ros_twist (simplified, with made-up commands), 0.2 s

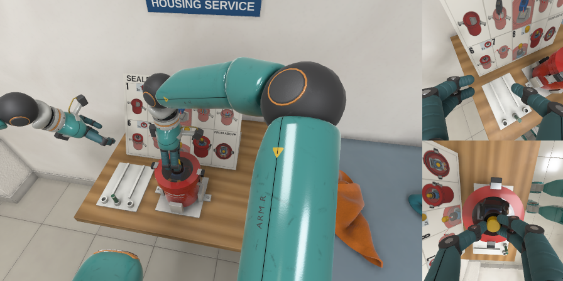R 465 -37 179, 0 1 -100, -100 -4 0, 14, tips 0 -17 145, 12 15 146, -12 13 146. L 531 194 193, 49 -31 -82, -54 -84 -1, 60, tips 0 40 138, 12 -38 139, -12 -38 139. Base. Camera 77 -198 702, 67 10 -74, 12 -99 -3

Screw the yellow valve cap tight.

right_twist: {linear: {x: -0.004, y: -0.005, z: 0.000}, angular: {x: -0.03, y: 0.03, z: -2.17}}
right_gripper: {position: 0.001}
right_thumb: {thumb_x: 0.000, thumb_y: 0.000, thumb_z: 0.000}
right_index: {index_x: 0.000, index_y: 0.000, index_z: 0.000}
right_middle: {middle_x: 0.000, middle_y: 0.000, middle_z: 0.000}
left_twist: {linear: {x: 0.000, y: 0.000, z: 0.000}, angular: {x: 0.00, y: 0.00, z: 0.00}}
left_gripper: {position: 0.060}
left_thumb: {thumb_x: 0.000, thumb_y: 0.000, thumb_z: 0.000}
left_index: {index_x: 0.000, index_y: 0.000, index_z: 0.000}
left_middle: {middle_x: 0.000, middle_y: 0.000, middle_z: 0.000}
cmd_vel: {linear: {x: 0.000, y: 0.000}, angular: {z: 0.00}}
